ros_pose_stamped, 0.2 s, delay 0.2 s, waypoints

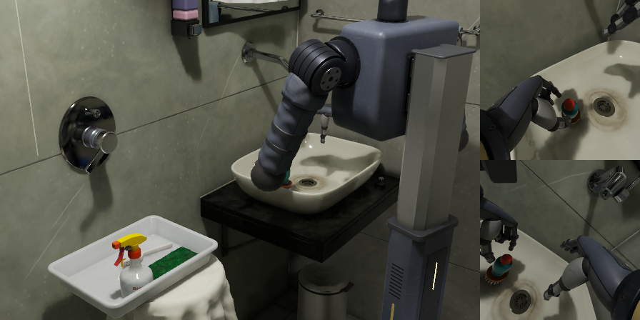R 519 -182 944, 41 12 -90, 86 27 43, 96, tips 15 -12 123, 21 106 124, 4 106 125, -13 107 122, -28 104 102. L 518 -51 852, 4 -44 -90, -100 -9 -1, 30, tips 15 -16 124, 15 -77 125, 6 -44 73, -10 -40 65, -21 -39 59. Base. Camera -911 1148 1622, 75 -54 -38, -58 -81 0
right_pose: {position: {x: 0.5185, y: -0.1819, z: 0.9444}, orientation: {x: 0.578, y: 0.786, z: 0.175, w: 0.131}}
right_gripper: {position: 0.0960}
right_thumb: {thumb_x: 0.0150, thumb_y: -0.0121, thumb_z: 0.1231}
right_index: {index_x: 0.0211, index_y: 0.1057, index_z: 0.1242}
right_middle: {middle_x: 0.0040, middle_y: 0.1063, middle_z: 0.1253}
right_ring: {ring_x: -0.0125, ring_y: 0.1067, ring_z: 0.1216}
right_little: {little_x: -0.0281, little_y: 0.1044, little_z: 0.1022}
left_pose: {position: {x: 0.5179, y: -0.0506, z: 0.8525}, orientation: {x: 0.718, y: -0.658, z: 0.170, w: 0.152}}
left_gripper: {position: 0.0300}
left_thumb: {thumb_x: 0.0153, thumb_y: -0.0155, thumb_z: 0.1243}
left_index: {index_x: 0.0152, index_y: -0.0772, index_z: 0.1252}
left_middle: {middle_x: 0.0065, middle_y: -0.0437, middle_z: 0.0729}
left_ring: {ring_x: -0.0096, ring_y: -0.0403, ring_z: 0.0654}
left_little: {little_x: -0.0210, little_y: -0.0391, little_z: 0.0587}
base: {forward: 0.0000, left: 0.0000, turn_left: 0.000}

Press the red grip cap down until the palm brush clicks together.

right_pose: {position: {x: 0.5186, y: -0.1816, z: 0.9440}, orientation: {x: 0.579, y: 0.786, z: 0.175, w: 0.131}}
right_thumb: {thumb_x: 0.0149, thumb_y: -0.0120, thumb_z: 0.1231}
left_pose: {position: {x: 0.5189, y: -0.0636, z: 0.8648}, orientation: {x: 0.674, y: -0.736, z: 0.047, w: 0.041}}
left_gripper: {position: 0.0223}
left_thumb: {thumb_x: 0.0153, thumb_y: -0.0217, thumb_z: 0.1235}
left_index: {index_x: 0.0155, index_y: -0.0699, index_z: 0.1244}
left_middle: {middle_x: 0.0061, middle_y: -0.0436, middle_z: 0.0742}
left_ring: {ring_x: -0.0096, ring_y: -0.0404, ring_z: 0.0657}
left_little: {little_x: -0.0210, little_y: -0.0388, little_z: 0.0587}
base: {forward: 0.0000, left: 0.0000, turn_left: -0.001}
